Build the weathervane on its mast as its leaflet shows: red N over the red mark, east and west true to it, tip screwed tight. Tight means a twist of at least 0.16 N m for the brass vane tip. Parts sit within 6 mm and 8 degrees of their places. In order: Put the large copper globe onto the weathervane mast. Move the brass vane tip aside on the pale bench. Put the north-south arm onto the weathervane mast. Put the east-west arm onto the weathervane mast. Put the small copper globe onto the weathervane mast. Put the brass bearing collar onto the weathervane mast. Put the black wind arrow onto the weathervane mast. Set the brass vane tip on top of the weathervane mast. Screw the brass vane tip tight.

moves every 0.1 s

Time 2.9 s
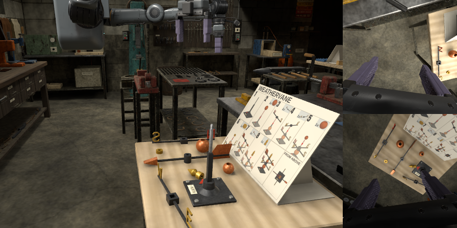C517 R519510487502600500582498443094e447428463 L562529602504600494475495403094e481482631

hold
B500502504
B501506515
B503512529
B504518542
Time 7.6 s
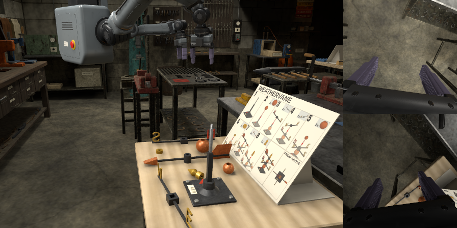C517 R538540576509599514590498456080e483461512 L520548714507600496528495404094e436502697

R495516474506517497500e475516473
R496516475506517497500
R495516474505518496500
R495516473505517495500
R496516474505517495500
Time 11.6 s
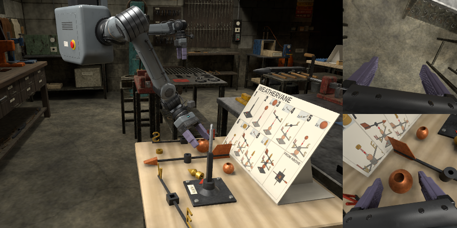C517 R533610499560566454439500421080e466496491 L520548714507600497528495404094e436502697

R505513496e518504507
R502510498e514503506
R501506499e509501504
Re506499503
hold
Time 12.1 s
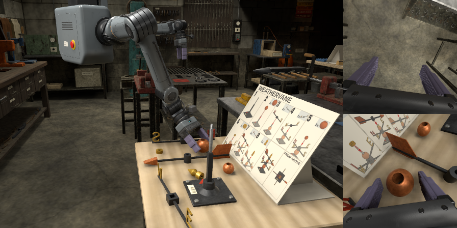C517 R534614498559566454439500421080e474497494 L520549714507600497528495404094e436502697

hold
R500500500500500500460
R501500500500500500460
R500500500500500500460
hold
R500500500
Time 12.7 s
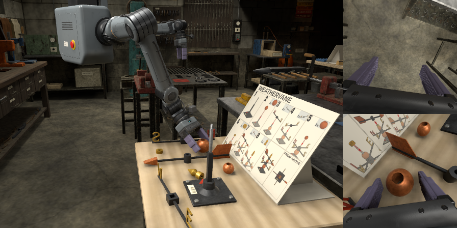C517 R534614498559566454439500421080e474496494 L520548714506600497528495404094e436502697

hold
hold
R500500500500500500460
R500500500500500500490
R500500500500500500490
R500500500500500500490
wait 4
R500495499
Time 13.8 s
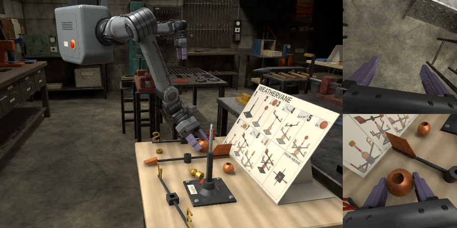C517 R534614498559566454439500421057e474496494 L520548714507600497528495404094e436502697

R500489497
R499481492
R498474487e472484491
R497467481500501500500e465481491
R497462476500503500500e462479493
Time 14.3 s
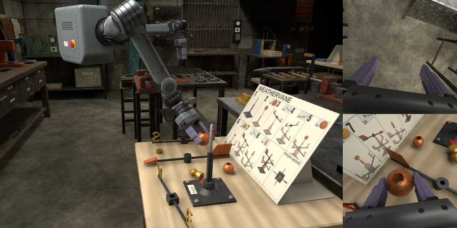C517 R533602492559566454439500421057e461489490 L520548714507600496528495404094e436502697

R497461472500505500500e462481495
R496462469499508500500e466485497
R496464467499511499500e472491498
R496465465500514499500
R495466463500516500500
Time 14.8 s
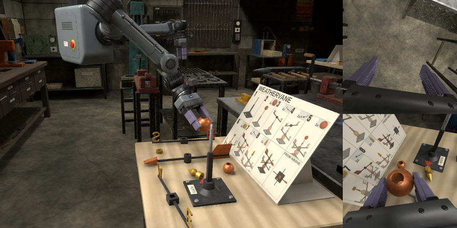C517 R531582475551566444426500433057e444481489 L520548714507600496528495404094e436502697

R495466463500517500500
R495467462499518500500
R495468462499518500500
R496470462500517500500e505498501
R495471463500516500500e508499501
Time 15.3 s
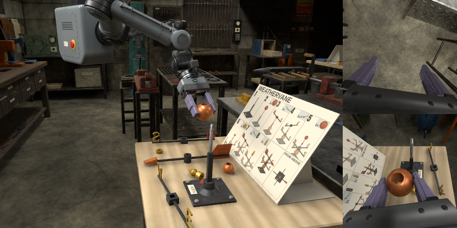C517 R527564454530566431408500460057e443479489 L520548714507600497528495404094e436502697

R496475468499514500500e508499501
R497480474499511500500
R498486482500508500500
R498491488500505500500
R499495494
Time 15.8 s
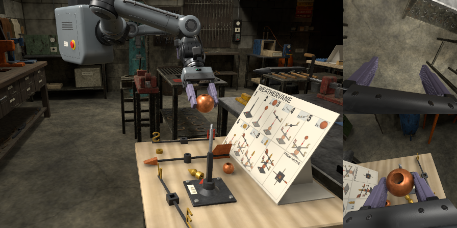C517 R525554441516566427402500479057e446478490 L520548714507600497528495404094e436502697

hold
hold
R501500496
R503500491
R504501484
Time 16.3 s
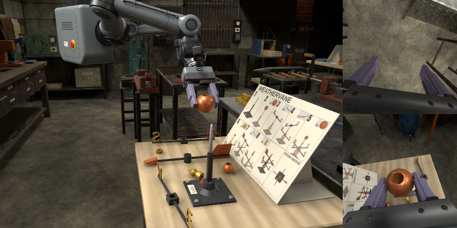C517 R526554439516566427402500479057e447478490 L520548714506600497528495404094e436502697

R505501479
R506501476
R507503475500500500500
R505506480
R503509487
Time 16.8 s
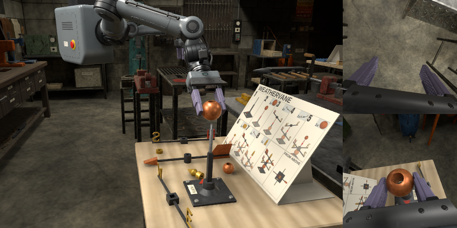C517 R528556427516566427402500479057e450480490 L520548714507600496528495404094e436502697

R502514493
R501517498e505509498
R500522500e504511498
R500526500e506512498
R500528500
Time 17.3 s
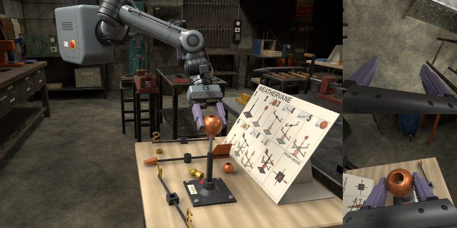C517 R529567425516566427402500479057e453485489 L520548714506600496528495404094e436502697

R500529501
R500529501
R500527500
R500525500
R500525500
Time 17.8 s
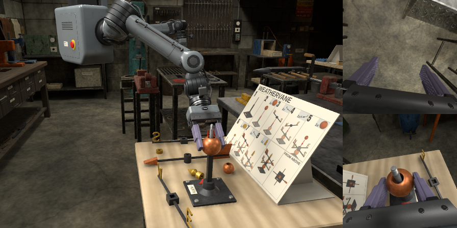C517 R529583425516566427402500479057e459491489 L520548714506600497528495404094e436502697

R500527500e510515500
R500528501
R500529501
R500528500
R501523500
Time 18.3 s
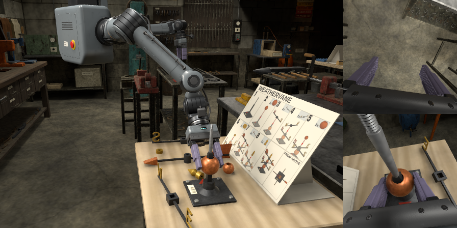C517 R529599425516566427402500479057e466499491 L520548714506600497528495404094e436502697

R500517500
R500511500
R500506500500500500523
hold
hold
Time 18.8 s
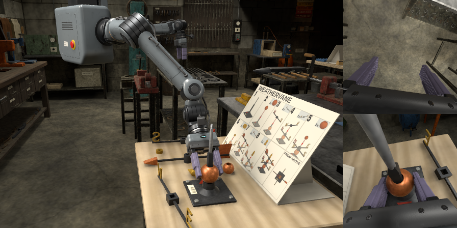C517 R529604425516566426402500479060e469501492 L520548714507600496528495404094e436502697

hold
hold
R500500500
hold
hold
R499498502
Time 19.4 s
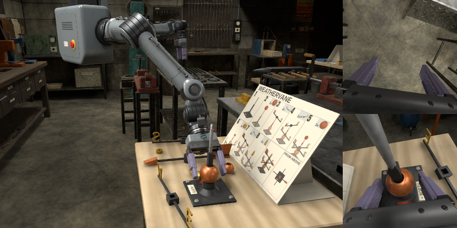C517 R529604425516566427402500479080e470501492 L520548714506600497528495404094e436502697

R499495506
R497492510
R496490514501499500500
R494489518503496501500
R493489520504493501500e477484494
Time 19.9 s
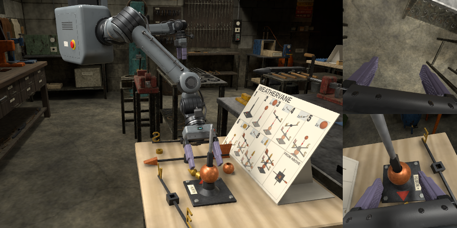C517 R527599433519568429403500475080e464497490 L520548714507600496528495404094e436502697

R492490520505490502500e473484494
R492492521506487502466
R491495521506486502500
R491498521506485503500
R491502521507485504500
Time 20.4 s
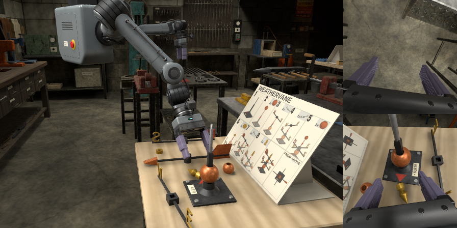C517 R522596445531576443413499451077e450487488 L520549714506600496528495404094e436502697

R492507519507485504500
R494510514505487503500
R495511510504489503500
R497510506504492502500e497503499
R499508503503495502500
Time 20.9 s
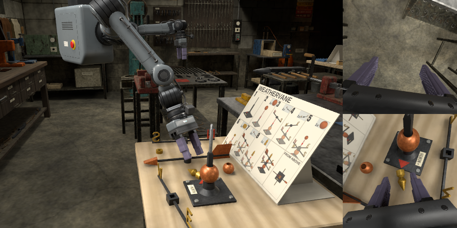C517 R519601451537583458424500434046e447484488 L520549714507600496528495404094e436502697

R500504501501498501500
R500501500
hold
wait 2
R501503499
R501508498
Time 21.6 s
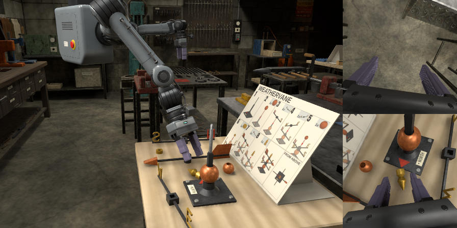C517 R519603451537583458425500434046e447485488 L520548714507600497528495404094e436502697

R503514497
R504518496
R504520496
R504520496
R503517496
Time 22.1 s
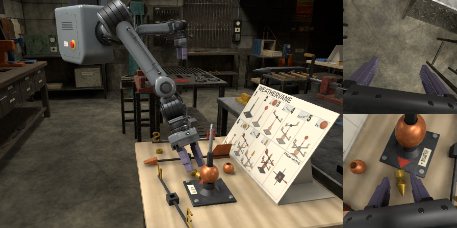C517 R521612448537583458425500434046e454492488 L520548714507600497528495404094e436502697

R502513497e506511500
R501509498e501510499
R501505499e501504500
R501502500
hold
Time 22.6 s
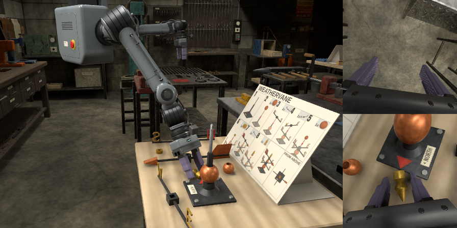C517 R522617448537583458425500434046e456496488 L520548714507600497528495404094e436502697

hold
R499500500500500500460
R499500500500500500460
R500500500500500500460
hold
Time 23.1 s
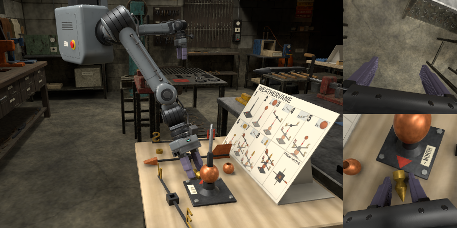C517 R522617448537583458425500434032e456496488 L520548714506600496528495404094e436502697

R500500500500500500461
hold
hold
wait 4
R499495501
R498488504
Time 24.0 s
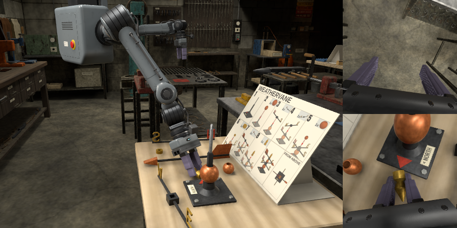C517 R522615448537583458425500434026e455495488 L520548714506600497528495404094e436502697

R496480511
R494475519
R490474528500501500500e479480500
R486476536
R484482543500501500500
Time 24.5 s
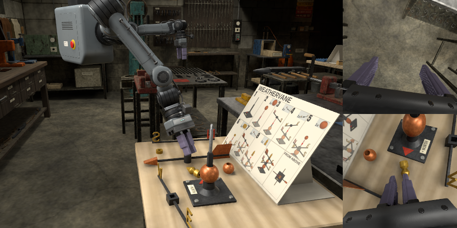C517 R516602463537583458424500435009e446484488 L520549714506600496528495404094e436502697

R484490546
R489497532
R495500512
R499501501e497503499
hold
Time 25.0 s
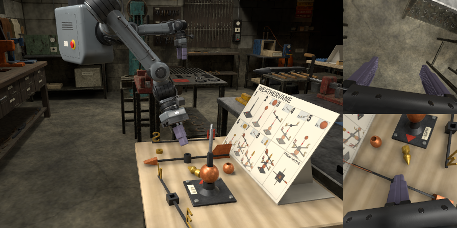C517 R513601474536583458424500435000e443481489 L520549714507600496528495404094e436502697

hold
R502498497501500501540
R503496492502500501540
R505494484503500502540
R508493478504500504540
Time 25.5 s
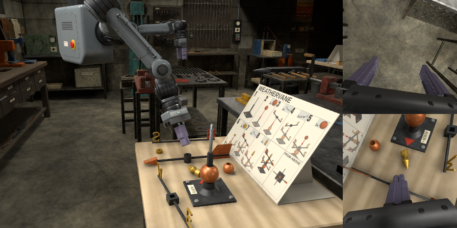C517 R514599469534585461424500435008e443480489 L520549714506600497528495404094e436502697

R512494473505500505540
R512498471506500505531e510504500
R510504474505501505500e512508499
R508508480504501504500
R505509488503500503500
